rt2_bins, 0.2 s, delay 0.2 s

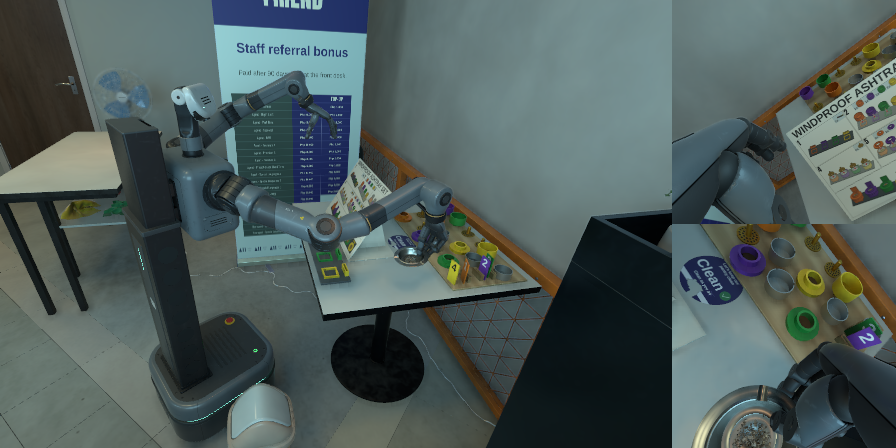R 524 -614 870, -45 9 -89, 88 -16 -45, 0, tips 17 39 122, 24 57 123, 6 52 124, -13 42 57. L 587 -13 1123, 0 0 -100, -91 41 0, 96, tips 17 13 122, 29 -106 123, 6 -107 125, -18 -107 121. Base. Camera -354 -1100 1484, 61 63 -48, 73 -68 5

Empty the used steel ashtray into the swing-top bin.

0 128 128 128 128 128 128 255 128 128 128 128 128 128 128 128 128 128 128 128 128 128 128 128 128 128 0 128 128 128 128 128 128 128 128 128 128 128 128 128 128 128
